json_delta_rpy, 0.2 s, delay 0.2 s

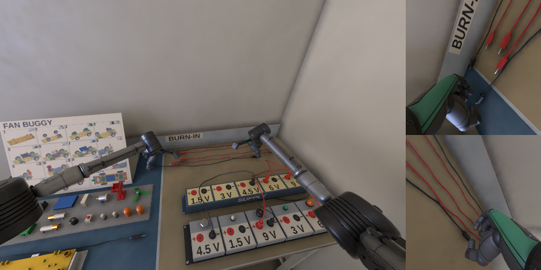R 669 -268 26, -6 -42 -91, 98 13 -13, 12, tips 17 28 107, 17 66 108, 6 43 75, -10 40 67, -21 39 59. L 599 248 25, -13 42 -90, -99 -2 14, 12, tips 17 -28 107, 18 -67 107, 6 -44 75, -10 -40 66, -21 -39 59. Base. Head 0 31. Camera 133 0 541, 80 0 -59, 0 -100 0

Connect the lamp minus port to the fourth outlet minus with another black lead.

{"right": {"position": {"x": -1.6, "y": -4.3, "z": -10.4}, "rotation": {"roll": 0.2, "pitch": -3.5, "yaw": -0.2}, "grip": 0.12}, "left": {"position": {"x": 0.8, "y": 0.4, "z": -11.2}, "rotation": {"roll": -0.5, "pitch": 0.0, "yaw": 1.0}}}
